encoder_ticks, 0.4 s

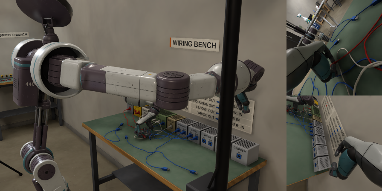R joints 88 67 -76 70 -72 61 122, 762 -584 305, 15 -13 -98, 63 77 0, 14, tips 24 34 133, 26 83 136, 9 55 93. L joints 73 17 -88 70 -79 102 27, 575 -11 13, -13 -26 -96, 93 -37 -2, 0, tips 24 -44 133, 27 -71 135, 9 -54 84. Torso joints 558. Base. Camera -370 -1276 739, 58 77 -27, 80 -60 -2
3047,2812,1188,2842,1228,2739,3431,14,24,34,133,26,83,136,9,55,93,2882,2242,1048,2849,1150,3204,2361,0,24,-44,133,27,-71,135,9,-54,84,558,0,0,2048

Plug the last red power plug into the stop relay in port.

3047,2811,1188,2842,1228,2739,3431,14,24,33,133,25,82,135,9,55,93,2892,2248,1054,2866,1161,3215,2374,0,24,-47,132,27,-68,134,9,-55,79,558,0,0,2048
